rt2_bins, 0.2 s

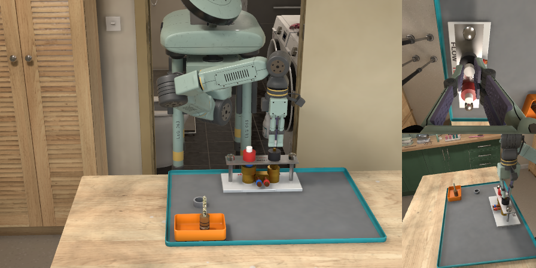R 623 174 160, 0 0 -100, 100 0 0, 17. Base. Camera 2307 -104 879, -92 2 -38, 3 100 0

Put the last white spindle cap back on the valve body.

0 128 128 125 128 128 128 255 128 128 128
